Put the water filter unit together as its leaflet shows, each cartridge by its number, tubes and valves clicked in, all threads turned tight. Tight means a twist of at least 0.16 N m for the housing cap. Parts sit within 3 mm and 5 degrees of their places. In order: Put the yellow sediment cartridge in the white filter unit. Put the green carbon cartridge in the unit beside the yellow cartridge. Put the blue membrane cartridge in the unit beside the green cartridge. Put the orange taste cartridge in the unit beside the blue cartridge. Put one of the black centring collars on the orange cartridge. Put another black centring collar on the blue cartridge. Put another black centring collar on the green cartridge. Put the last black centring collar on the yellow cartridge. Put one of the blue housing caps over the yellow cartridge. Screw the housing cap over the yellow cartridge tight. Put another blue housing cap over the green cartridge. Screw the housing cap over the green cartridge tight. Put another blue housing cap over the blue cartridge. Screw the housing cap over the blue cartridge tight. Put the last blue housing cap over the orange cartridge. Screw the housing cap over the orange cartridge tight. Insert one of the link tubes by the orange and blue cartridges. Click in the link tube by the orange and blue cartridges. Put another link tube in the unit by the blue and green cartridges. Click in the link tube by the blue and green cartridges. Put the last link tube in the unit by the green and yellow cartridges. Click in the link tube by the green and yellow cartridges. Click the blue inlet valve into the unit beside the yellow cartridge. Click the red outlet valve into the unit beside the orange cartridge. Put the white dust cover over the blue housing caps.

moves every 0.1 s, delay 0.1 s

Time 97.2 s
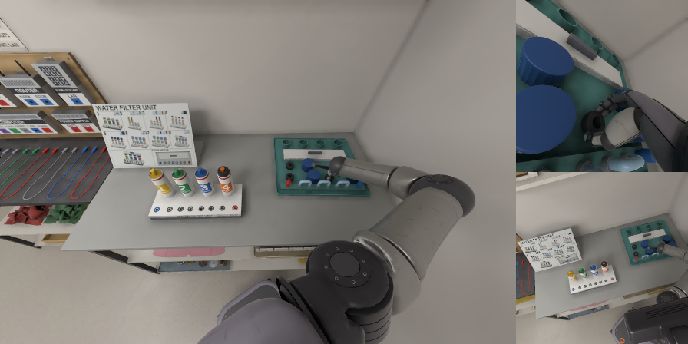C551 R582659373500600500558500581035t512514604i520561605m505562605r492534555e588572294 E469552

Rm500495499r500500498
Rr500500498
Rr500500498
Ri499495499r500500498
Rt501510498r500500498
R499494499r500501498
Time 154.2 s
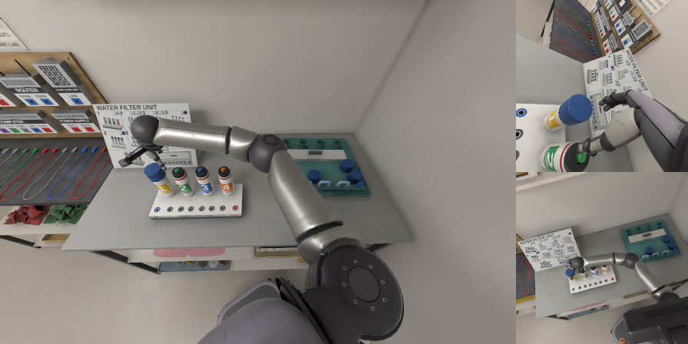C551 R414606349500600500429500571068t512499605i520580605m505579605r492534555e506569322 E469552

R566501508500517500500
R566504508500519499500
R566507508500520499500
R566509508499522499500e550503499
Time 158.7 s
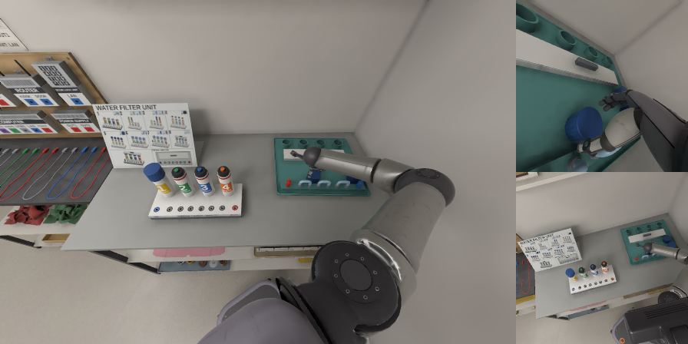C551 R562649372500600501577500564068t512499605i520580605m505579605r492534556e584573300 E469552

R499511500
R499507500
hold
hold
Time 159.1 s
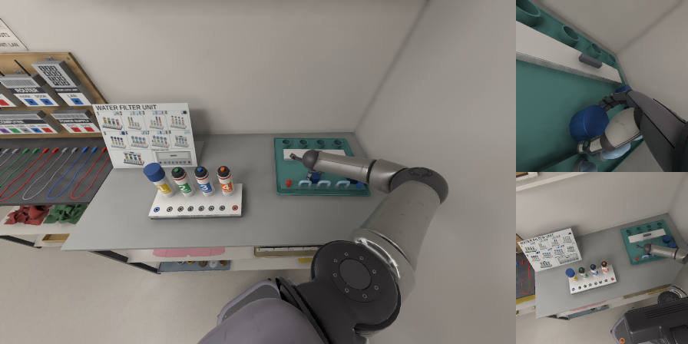C551 R562653372500600501577499564068t512499605i520580605m505579605r492534556e583574301 E469552

Rt500504500i500496500m500496500
Ri500495500m500495500
Rt500504500
Rt500504500i500495500m500495500
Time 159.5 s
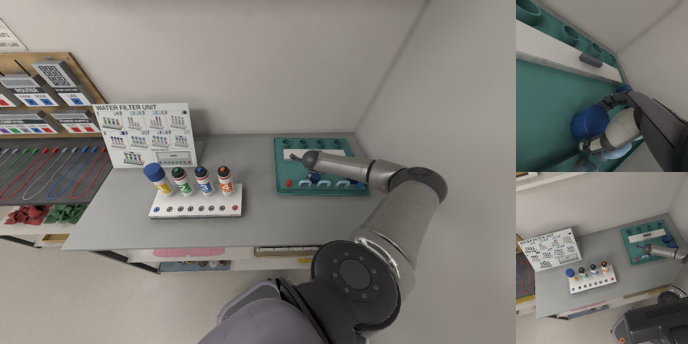C551 R562654372500600501577499564061t512502605i520576605m505576605r492534556e582574301 E469552

Rt500504500i500495500m500495500
Rt500504500i500495500m500495500
Rt500504500i500495500m500499500
Rt501500500i499500500
Rt500508500i499497500m500496499r500500499
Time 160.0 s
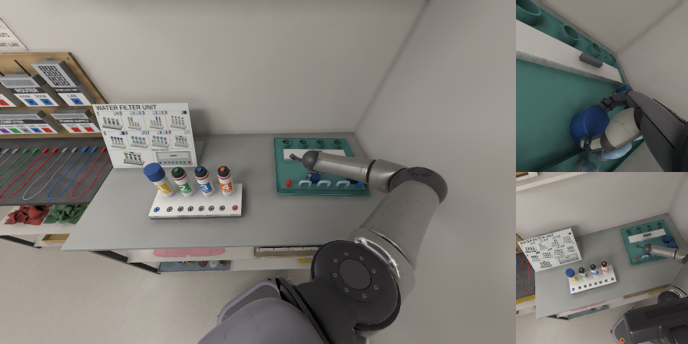C551 R562654372500600501577499564054t512505605i520571605m505572606r492534556e582574301 E469552

Rt501517499i499493500m500491499r500500497
Rt501523497i499489499m500489498
Rm500489498
Rt501522497i499488499m500488498r500500498
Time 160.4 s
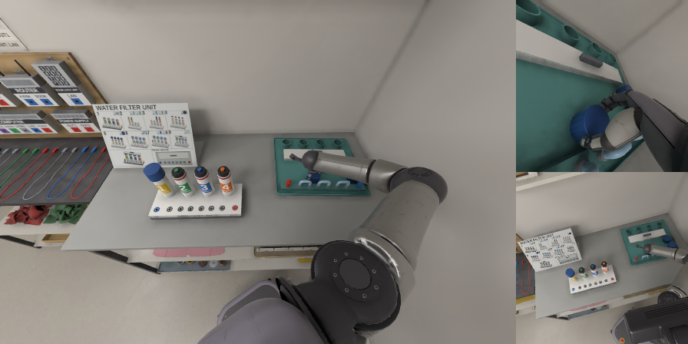C551 R562654372500600501577499564051t513507605i520570605m505571605r492534553e582574301 E469552

Rr500500498
Rr500500498
Rr500500498
hold
R499495499r500500498
R498489500
R493483503
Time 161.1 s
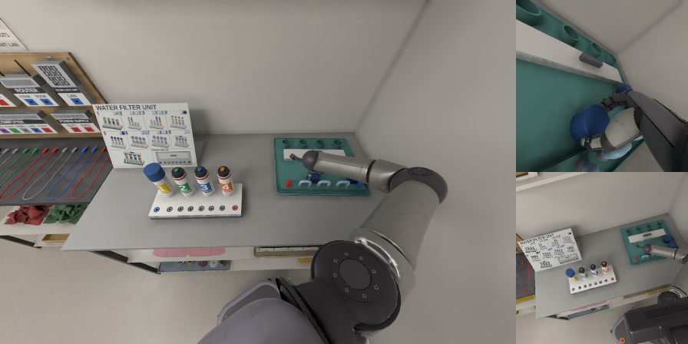C551 R562653372500600501577499564051t513507604i520570605m505571605r492534550e583574301 E469552

R485480507500499500500t500522497r500501499
R472479512500496500500
R459478516500492500500e484504516
R449476518500489500500e481504520
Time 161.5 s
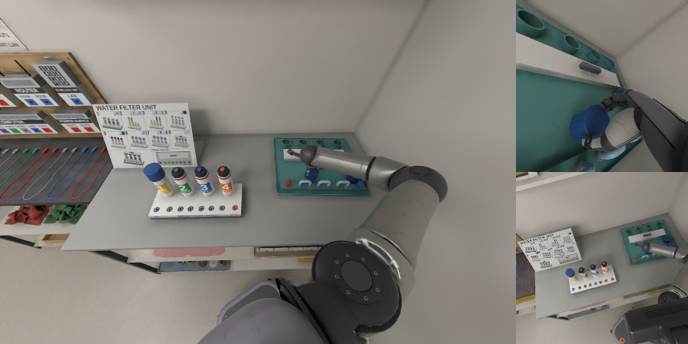C551 R557647374500600501576500565051t512507604i520570605m505571605r492534548e582574302 E469552

R442476517500487500500r500501499e478505521
R439475516500485500500e476503522
R438475513500483500500e475502521
R438475510500482500500e474501520
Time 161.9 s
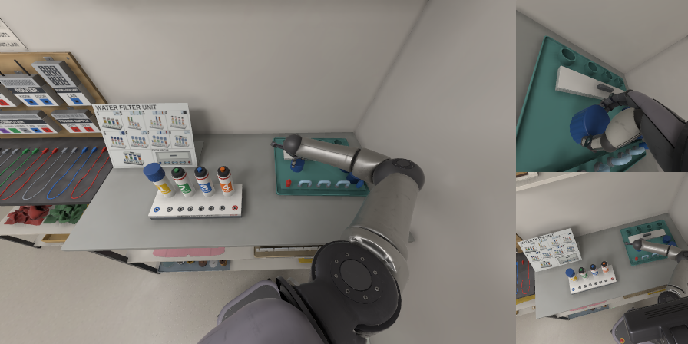C551 R539639380500600500566500575051t512507604i520570605m505571605r492535547e575575309 E469552

R437475508500480500500
R437475505500480500500
R437475502500479500500
R437474499500479500500
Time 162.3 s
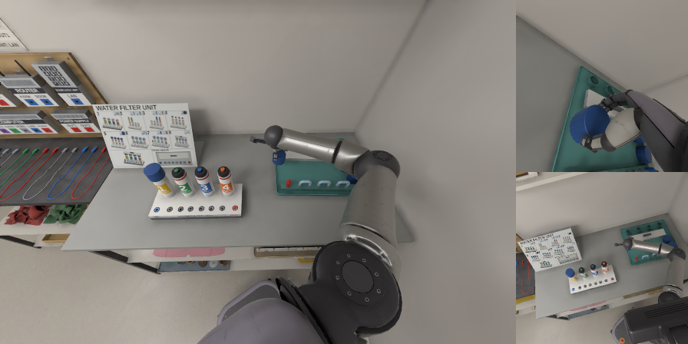C551 R517632383500600500547500588051t512507604i520570605m505571605r492536547e566575316 E469552

R437474496500478500500
R437474494500478500500e472495513
R438475491501478500500e471497512
R438475488500478501500e470497511
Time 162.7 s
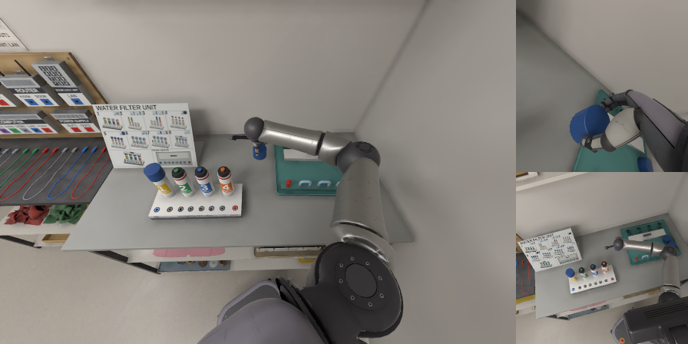C551 R496623383500600500523500597051t512507604i520570605m505571605r492536547e556573321 E469552

R438475486500478501500
R438476483500478501500
R439477480500478500500
R440478478501479500500e467492506
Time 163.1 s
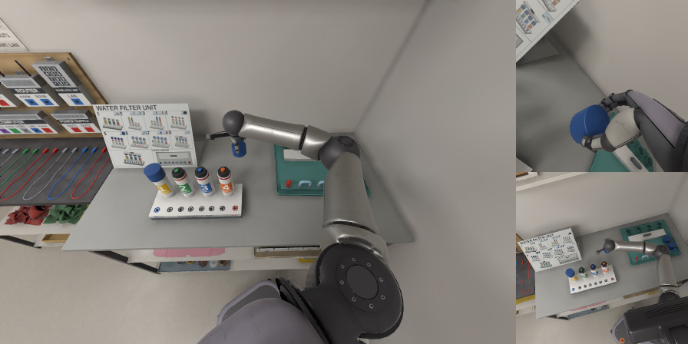C551 R474615378500600500497500600051t512507604i520570605m505571605r492536547e545572324 E469552

R440479475500480500500e464494505
R441480472500481501500e465494503
R442481469500482500500e465494501
R443484466500483500500e462496500
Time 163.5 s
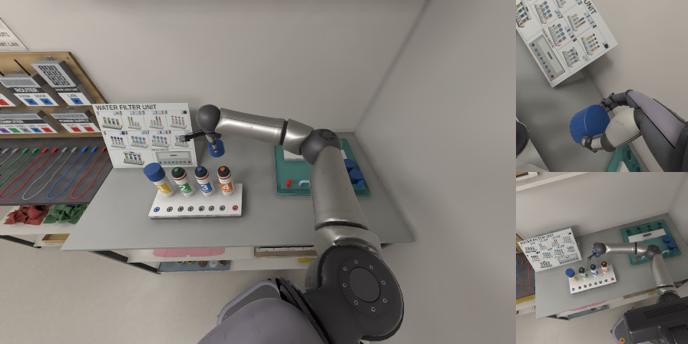C551 R454607370500600500472500596051t512507604i520570605m505571605r492536547e533568326 E469552

R444486463500484500500
R447491462500486501500
R453497462500488501500
R463501467500491500500
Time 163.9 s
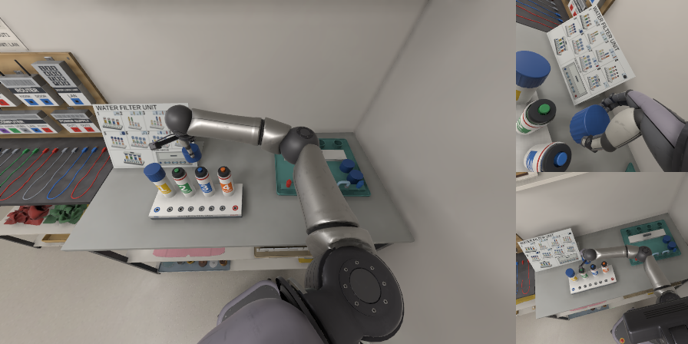C551 R435603358500600500454500589051t512507604i520570605m505571605r492536547e520567326 E469552

R474506475e479505496
R484507484e488505497
Re493506499
Rt502522497i500488499r500501500
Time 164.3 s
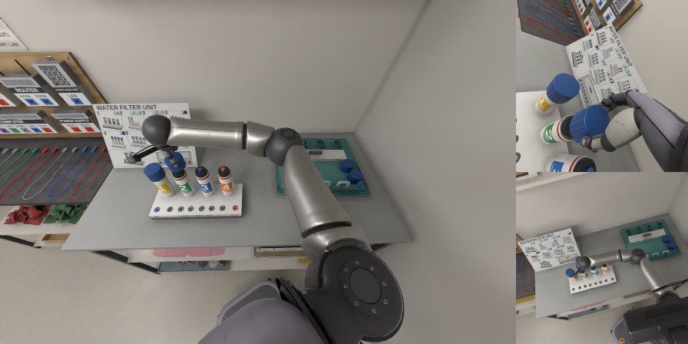C551 R424604349500600500447500585051t512507604i520570605m505571605r492536547e512567324 E469552

R500499498
hold
hold
hold
